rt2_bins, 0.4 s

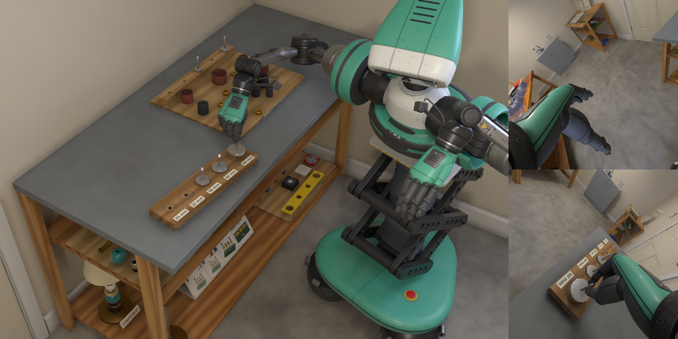R 428 -384 98, 7 0 -100, 91 41 6, 0, tips 16 37 125, 16 55 126, 6 45 63, -10 43 56, -22 41 51. L 441 250 308, 0 0 -100, -100 0 0, 96, tips 15 12 123, 21 -106 124, 4 -106 125, -13 -107 122, -28 -104 102. Base. Camera 1440 750 1337, -52 -54 -67, -73 69 1

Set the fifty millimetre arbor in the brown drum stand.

0 128 128 117 128 128 128 255 127 128 128 128 128 128 128 128 128 128 128 128 128 128 128 128 128 128 128 128 128 0 128 128 128 128 128 128 128 128 128 128 128 128 128 128 128 128 128 128
